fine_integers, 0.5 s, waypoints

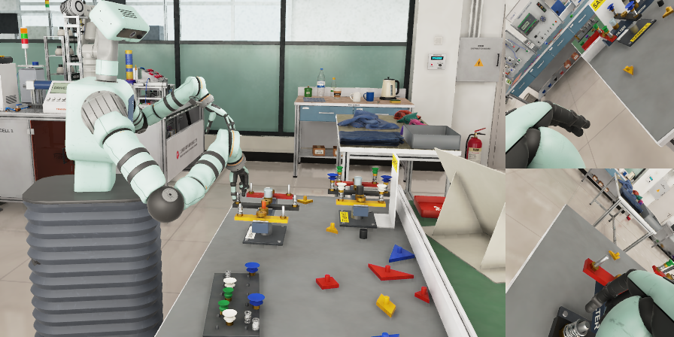R 422 -116 926, -2 -1 -100, 58 81 -2, 28, tips 13 11 105, 13 67 105, 5 37 62. L 400 412 1038, 0 0 -100, -98 17 0, 81, tips 13 10 103, 18 -89 104, 3 -90 105. Base. Camera 252 -1683 1382, 13 96 -23, 99 -13 1
42243,-11625,92572,-9592,-29779,309,2811,1279,1124,10493,1272,6733,10545,541,3655,6227,40035,41202,103794,-20199,24057,-13,8060,1271,1031,10332,1784,-8903,10426,344,-8952,10525,0,0,0

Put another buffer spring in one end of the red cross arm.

41614,-12347,95048,-9593,-29779,309,2834,1287,1134,10495,1276,6741,10542,471,3713,6197,40045,41214,103785,-20196,24054,-6,8060,1271,1031,10332,1784,-8903,10426,344,-8952,10525,-6,-6,0
